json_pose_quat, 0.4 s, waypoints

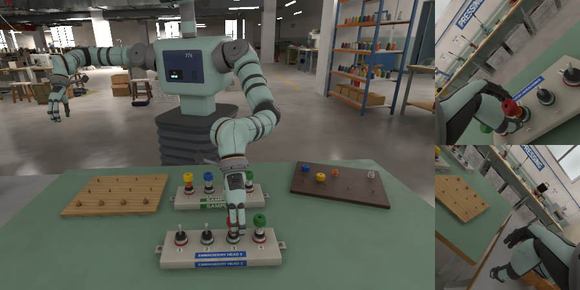R 429 -330 204, 0 -1 -100, 94 34 0, 50, tips 12 8 105, 20 71 106, 5 70 106. L 607 425 69, -1 -1 -100, -83 -56 1, 38, tips 13 -14 105, 19 -65 106, 5 -65 106. Base. Camera 1058 605 457, -84 -40 -37, -41 91 -3
{"right": {"position": [0.429, -0.330, 0.204], "rotation": [0.003, 0.573, 0.820, -0.004], "gripper": 0.050, "thumb": [0.012, 0.008, 0.105], "index": [0.020, 0.071, 0.106], "middle": [0.005, 0.070, 0.106]}, "left": {"position": [0.607, 0.425, 0.069], "rotation": [0.006, 0.883, -0.468, 0.000], "gripper": 0.038, "thumb": [0.013, -0.014, 0.105], "index": [0.019, -0.065, 0.106], "middle": [0.005, -0.065, 0.106]}, "base": [0.000, 0.000, 0.000]}

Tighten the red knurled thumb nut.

{"right": {"position": [0.430, -0.331, 0.203], "gripper": 0.051, "middle": [0.005, 0.071, 0.105]}, "left": {"position": [0.607, 0.424, 0.070], "rotation": [0.003, 0.968, -0.251, 0.000], "index": [0.020, -0.066, 0.105], "middle": [0.006, -0.065, 0.105]}}
